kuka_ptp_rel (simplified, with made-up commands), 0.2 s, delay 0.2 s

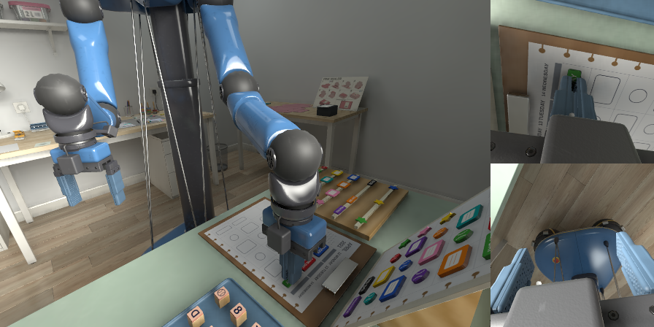R joints -24 19 94 0 -114 24, 500 -27 116, 0 0 -100, 0 -100 0, 94. L joints 18 38 46 0 -84 -63, 619 390 23, 0 0 -100, -71 -71 0, 4. Torso joints 653. Base. Camera 936 339 362, -93 -6 -37, -5 100 -5

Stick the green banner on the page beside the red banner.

R: PTP_REL {A1 0.00, A2 0.03, A3 -0.05, A4 0.00, A5 0.02, A6 0.00}
L: PTP_REL {A1 0.00, A2 0.20, A3 -0.71, A4 0.00, A5 0.50, A6 0.00}
L: GRIP(6.8)
